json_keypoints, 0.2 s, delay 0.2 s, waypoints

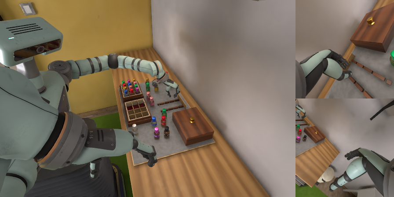R 336 -408 419, 0 0 -100, 100 0 0, 81, tips 13 -10 103, 18 89 104, 3 90 105. L 657 113 94, 0 -1 -100, -94 34 0, 15, tips 13 -26 104, 18 -53 105, 4 -53 105. Base. Camera 360 -557 685, 16 75 -64, 96 -27 -7
{"right": {"points": [336.1, -407.9, 539.0, 285.8, -407.9, 419.0, 386.4, -407.8, 419.0], "thumb": [12.6, -10.3, 103.3], "index": [17.8, 89.0, 104.3], "middle": [3.4, 89.6, 105.3]}, "left": {"points": [656.4, 114.5, 214.1, 640.3, 119.1, 94.0, 672.8, 107.4, 94.2], "thumb": [12.5, -26.1, 104.2], "index": [18.0, -53.0, 105.0], "middle": [3.7, -53.4, 104.7]}, "base": [0.0, 0.0, 0.000]}

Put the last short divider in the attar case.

{"right": {"points": [336.2, -408.0, 538.9, 285.8, -407.9, 419.0, 386.4, -407.8, 418.9]}, "left": {"points": [708.1, 111.8, 199.2, 690.5, 113.3, 79.3, 724.2, 111.2, 79.1], "thumb": [12.6, -26.6, 104.2], "index": [18.1, -53.1, 104.9], "middle": [2.7, -52.6, 104.7]}, "base": [0.0, -0.2, 0.000]}
